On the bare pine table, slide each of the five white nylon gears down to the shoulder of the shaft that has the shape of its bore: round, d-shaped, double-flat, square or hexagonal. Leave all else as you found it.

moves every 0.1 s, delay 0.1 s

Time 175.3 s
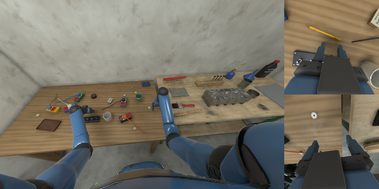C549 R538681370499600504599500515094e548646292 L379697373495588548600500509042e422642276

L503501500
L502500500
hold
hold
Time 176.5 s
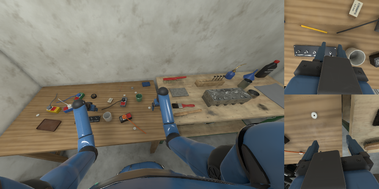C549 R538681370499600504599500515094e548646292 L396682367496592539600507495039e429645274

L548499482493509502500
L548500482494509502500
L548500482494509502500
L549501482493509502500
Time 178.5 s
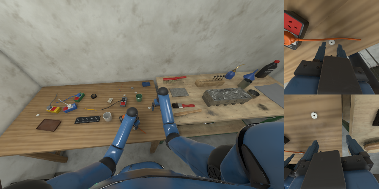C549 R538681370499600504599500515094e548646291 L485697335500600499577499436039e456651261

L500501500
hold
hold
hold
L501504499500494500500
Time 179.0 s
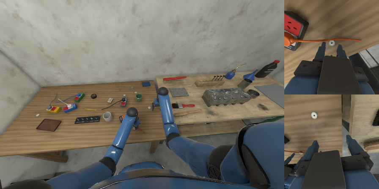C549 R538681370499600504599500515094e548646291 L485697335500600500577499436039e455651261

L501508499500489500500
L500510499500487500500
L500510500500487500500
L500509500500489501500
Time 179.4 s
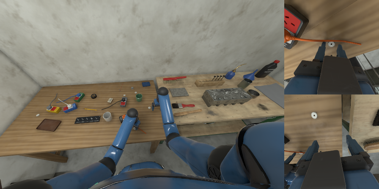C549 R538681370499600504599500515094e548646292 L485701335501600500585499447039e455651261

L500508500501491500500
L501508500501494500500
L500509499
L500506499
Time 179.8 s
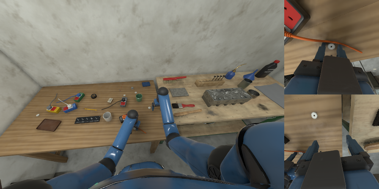C549 R538681370499600504599500515094e548646292 L485705335500600500592500460039e455651261

L500506499499500500461
hold
hold
hold
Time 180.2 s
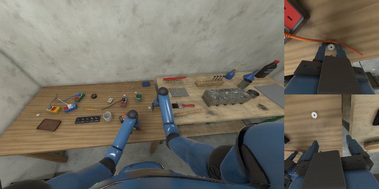C549 R538681370499600504599500515094e548646292 L486705335501600500592499460038e455651261

hold
hold
hold
hold
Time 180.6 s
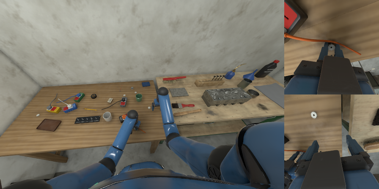C549 R538681370499600504599500515094e548646292 L486705335502600500592498460025e455651261

hold
L495493500
L494478500501500502500
L493465498503500500500
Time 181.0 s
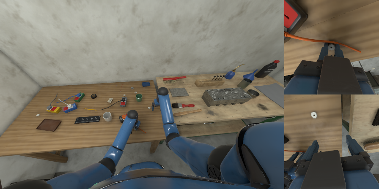C549 R538681370499600504599500515094e548646292 L485704334501600500592499460025e455651261

L488459494504500499500
L479461489505500499500
L472467485505500500500
L466478482505500500500
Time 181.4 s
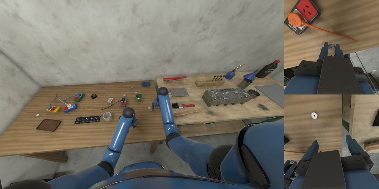C549 R538681370499600504599500515094e548646291 L480687332502600506592501460025e453652256

L462487482505500499500
L468494485504500499500
L479499489
L490500494
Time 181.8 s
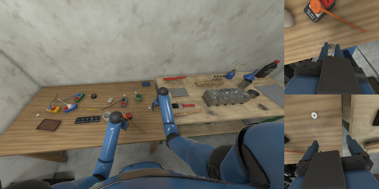C549 R538681370499600504599500515094e548646292 L465680325503599514592502460025e448654245

hold
L500500500500500501500
L500500500
hold
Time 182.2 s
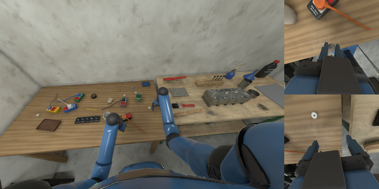C549 R538681370499600504599500515094e548646292 L462680323503599514592503460025e447654243

hold
B502505500
B506512499
B510521498
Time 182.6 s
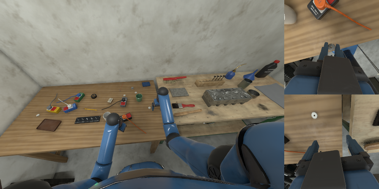C549 R537681370499600504599500515094e547646292 L462680323502599514592504460025e446654243

B513529497
B517537496
B520543496
B522549496
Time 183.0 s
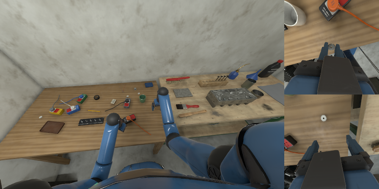C549 R537681370499600504599500515094e547646292 L462680323502599514592504460025e446654243

B524553495
B526556494
B528559494
B528561494
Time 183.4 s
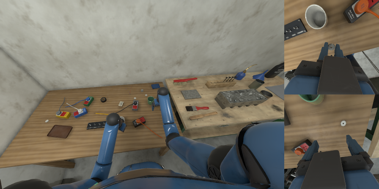C549 R538681370499600504599500515094e548646292 L462680323502599514592504460025e447654243

B528561495
B527559495
B526556495
B524552495
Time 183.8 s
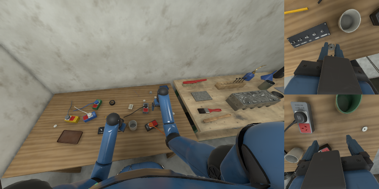C549 R538681370499600504599500515094e549646291 L463680323503599514592503460025e448654243

B522548495
B519542496
B516535497
B513528497
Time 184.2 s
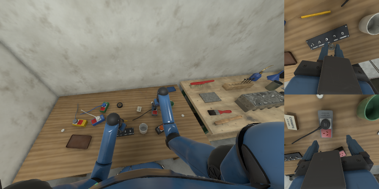C549 R538681369500600504599500515094e549646291 L463680323503599514592503460025e448654242

B509519498
B505511499
hold
hold
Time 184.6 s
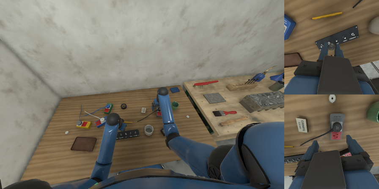C549 R538681369500600504599500515094e549646291 L463681323503599514592503460025e448654242

hold
hold
hold
L496509499497500500500
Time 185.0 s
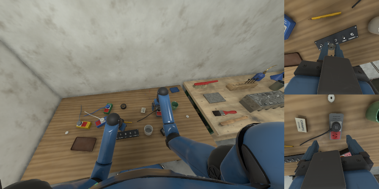C549 R537681370499600504599500515094e547646292 L462680323502599514592504460025e446654243

L495518497494500501500
L494524495493500501500
L494527495492500501500
L495523496494500501500
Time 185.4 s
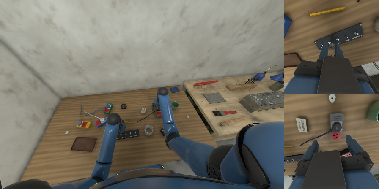C549 R538681370499600504599500515094e548646291 L461687322502600507592501460025e447654243

L496515497496500501500
L496510498
L498506500
L499503500
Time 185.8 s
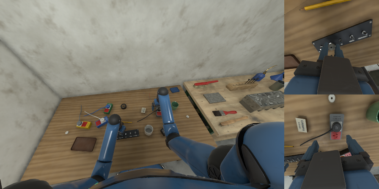C549 R538681370499600504599500515094e548646291 L458695320500600499592499460025e447654243

L500502499
hold
hold
hold
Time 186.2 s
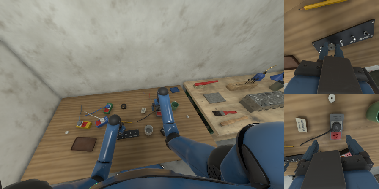C549 R538681370499600504599500515094e548646292 L458696320500600500592500460025e447654243

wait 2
L499501500500501500500
L498502501500503500500
L498502501500504500500
L499502500500503500500
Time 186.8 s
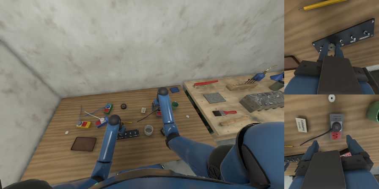C549 R538681370499600504599500515094e548646292 L458697321500600500591499458025e447654243

L499504500
L499505500
L499506500500497501500
L499507500500494501500
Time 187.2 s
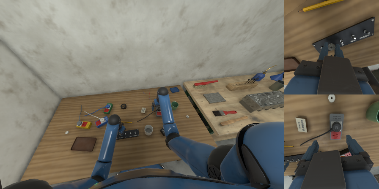C549 R538681370499600504599500515094e548646292 L458697321501600500590499456025e447654244

L499507500500493500500
L499508499500493500500
L499508499500498500500
L499508499499504500500
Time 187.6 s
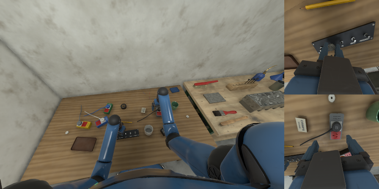C549 R538681370499600504599500515094e548646292 L458697321500600500594500465025e447654243

L498507499499504500500
hold
hold
L497502498500502501500
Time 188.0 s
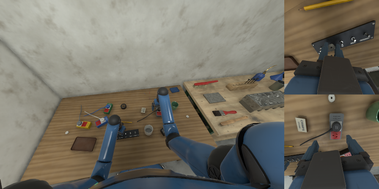C549 R537681370499600504599500515094e548646292 L458698321501600500592499461025e446654244

L497498498500504501500
L497498498499504500500
L498499499500504500500
L498501499
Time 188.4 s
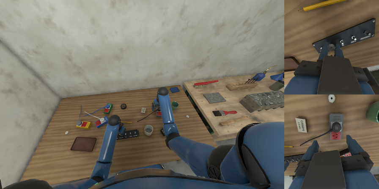C549 R538681369499600504599500515094e548646291 L458697320501600500590499457025e447654243

L498502499500500501500
L498503499499497501500
L498504499499494501500
L498505499500492501500
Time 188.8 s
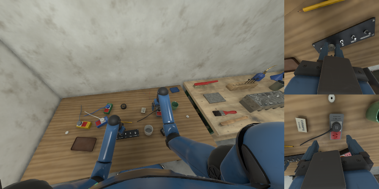C549 R538681370499600504599500515094e548646292 L458697321501600500590499457025e446654243

L498506499500493500500
L498507499500498500500
L498507499499504501500
L498507499499504501500
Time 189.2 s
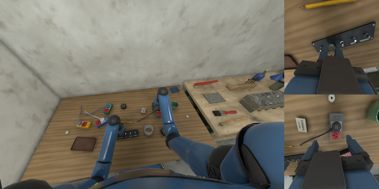C549 R538681370499600504599500515094e548646292 L458697321501600501593499464025e446654243

hold
hold
L498506499500497500500
L498505500500494500500
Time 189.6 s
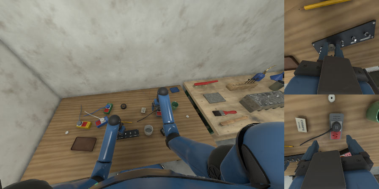C549 R538681370499600504599500515094e548646292 L458697321500600500592500461025e446654243

L498505500499492501500
L498505500499492501500
L498504500500492500500
L498505500500493500500
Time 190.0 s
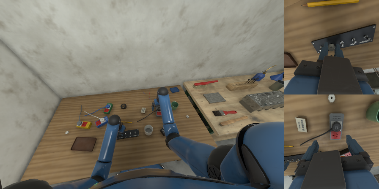C549 R538681370499600504599500515094e548646292 L458697321500600500596500471025e447654244

L498506500500496501500
L498507500
hold
hold
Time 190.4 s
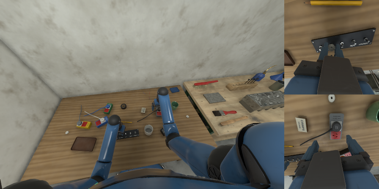C549 R538681370499600504599500515094e548646292 L457698321500600500597500477025e446654244

L499505500500503500500
L499504500500507500500
L499504500500509500500
L499504500500509500500
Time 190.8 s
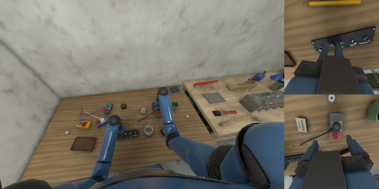C549 R538681370499600504599500515094e548646292 L458698321500600500596500472025e447654243

L499504500500509501500
L499504500500509501500
L499504500500510500500
L499504500500510500500
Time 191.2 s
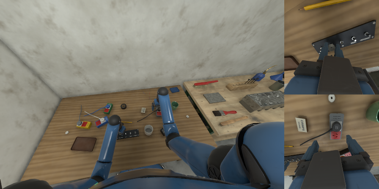C549 R538681370499600504599500515094e548646292 L458698321500600500591500459025e447654243

L499504500500509500500
L498504500500508500500
L498505500500505500500
L498506500
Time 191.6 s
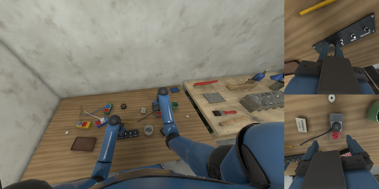C549 R538681370499600504599500515094e548646292 L458698321501600500585499447025e447654243

hold
hold
L498502499499497501500
L497498498499494501500
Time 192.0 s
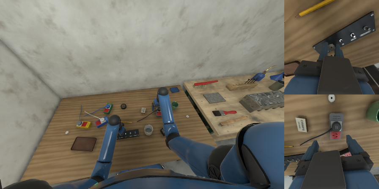C549 R538681370499600504599500515094e548646292 L458698321501600500584499446025e446654244

L497498498500493500500
L497498499500493501500
L498500499500495501500
L498502499
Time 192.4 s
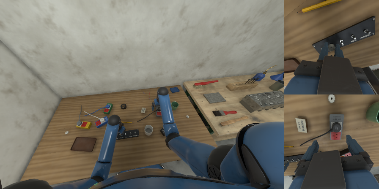C549 R538681370499600504599500515094e548646291 L458697320500600500589500455025e447654243

L498503499500497500500
L498504499499493501500
L498505499499492501500
L498506499500493501500
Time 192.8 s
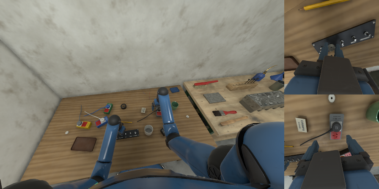C549 R538681370499600504599500515094e548646292 L458698321501600500592499461025e446654243

L498506499500499500500
L498507499500504500500
L498507499500504501500
hold
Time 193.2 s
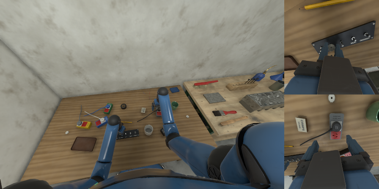C549 R538681370499600504599500515094e548646292 L458698321501600501592499462025e446654243

hold
L498505499499505500500
L499504499499509500500
L499504499499510501500
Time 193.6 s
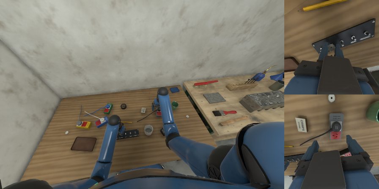C549 R538681370499600504599500515094e548646292 L458698321501600500590499456025e446654243

L499504499500511501500
L498504499500511500500
L498504499500511500500
L498504499500511501500
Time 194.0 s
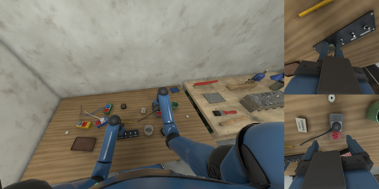C549 R538681370499600504599500515094e548646292 L458698321501600500582499442025e446654243

L498504499500510501500
L498505500499506500500
L498506500
hold
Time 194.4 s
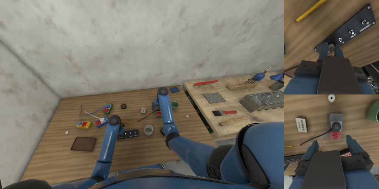C549 R538681370499600504599500515094e548646292 L458698321501600499574499433025e447654244

hold
L498506500500496501500
L498505500500491501500
L498505500500489500500
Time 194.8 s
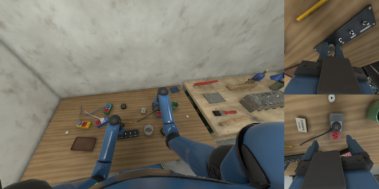C549 R538681370499600504599500515094e548646292 L458698321500600500577500436025e447654244

L498505500500489500500
L498505500500489501500
L498505500500489501500
L498505500500489500500
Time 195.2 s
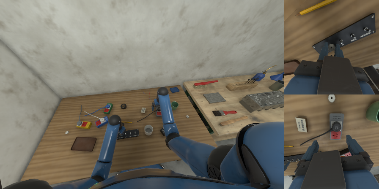C549 R538681370499600504599500515094e548646292 L458698321500600500587500450025e447654244

L498505500500489500500
L498505500500489500500
L498505500500489500500
L498505500499489500500
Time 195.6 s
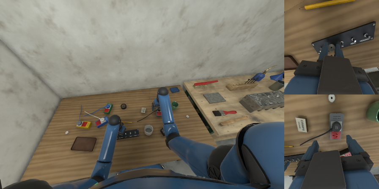C549 R538681370499600504599500515094e548646292 L458698321501600500594500465025e447654244

L498505500499489501500
L498505500500489501500
L498504500500489500500
L498504499500489500500
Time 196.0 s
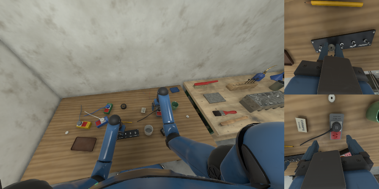C549 R538681370499600504599500515094e548646292 L458698321500600500598500481025e447654244

L498504499500490500500
L499505499500494500500
L499506499
hold
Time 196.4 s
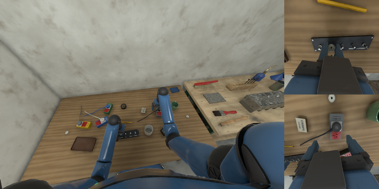C549 R538681370499600504599500515094e548646292 L458698321501600500600499492025e447654244

L499507499
hold
hold
L499503499
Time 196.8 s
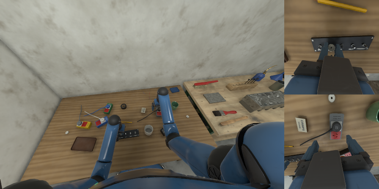C549 R538681370499600504599500515094e548646292 L458698322501600500600499493025e447654244

L499501500
L499500500
hold
hold
L498488504
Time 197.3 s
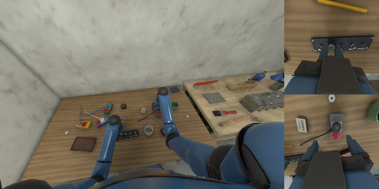C549 R538681370499600504599500515094e548646291 L458698321501600500600499493025e447654243

L497478512
L495481526
L492492536
L492507534
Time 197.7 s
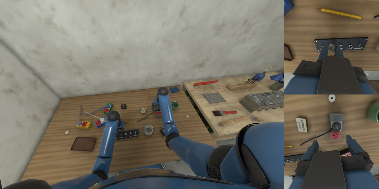C549 R538681370499600504599500515094e548646292 L456691328501600500600499493025e448653251

L495519526
L497522514
L498521505
L499516501
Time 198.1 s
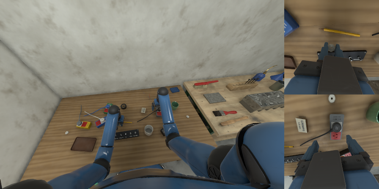C549 R538681369499600504599500515094e548646291 L454698339501600499600499493025e448651260

L500511500
L501507499
L500504498
L500503497
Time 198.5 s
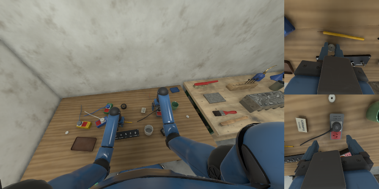C549 R538681370499600504599500515094e548646292 L454703339501600500600499493025e448652260

L500502496
L500504495
L500505495
L500506496
